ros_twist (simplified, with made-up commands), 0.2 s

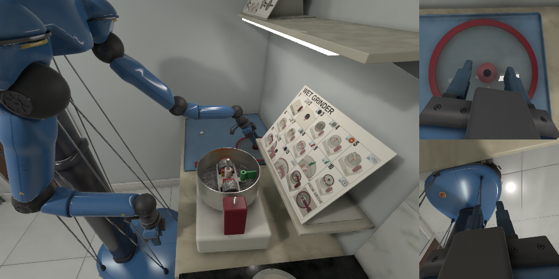R 204 -216 -16, 0 0 -100, 0 -100 0, 26. L 735 269 65, 55 -15 -82, -25 -97 0, 58. Base. Camera 409 -620 758, 4 80 -59, 100 -8 -4

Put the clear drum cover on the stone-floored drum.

right_twist: {linear: {x: 0.000, y: 0.000, z: 0.000}, angular: {x: 0.00, y: 0.00, z: 0.00}}
right_gripper: {position: 0.026}
left_twist: {linear: {x: -0.004, y: 0.002, z: -0.100}, angular: {x: 0.00, y: 0.00, z: 0.00}}
left_gripper: {position: 0.058}
cmd_vel: {linear: {x: 0.000, y: 0.000}, angular: {z: 0.00}}
